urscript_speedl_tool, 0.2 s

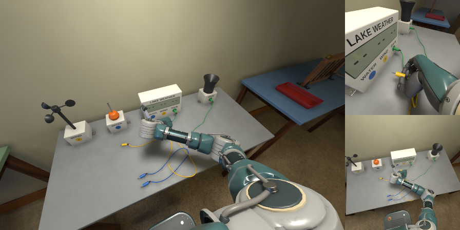R -63 598 460, -23 86 45, 89 1 45, 2, tips 18 34 106, 18 57 108, 7 45 63, -10 43 56, -22 42 51. Base. Head -24 48. Camera 647, 0 74 67, 100 0 0

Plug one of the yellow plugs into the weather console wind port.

speedl(in_tool([0.047, 0.184, 0.063, -0.29, -0.02, 0.46]), a=5)
rq_move(255)
set_thumb([0.000, 0.000, 0.000])
set_index([0.000, 0.000, 0.000])
set_middle([0.000, 0.000, 0.005])
set_ring([0.000, 0.000, 0.000])
set_little([-0.001, 0.000, 0.005])
set_base([0.000, 0.000, 0.00])
set_head([0.00, 0.00])
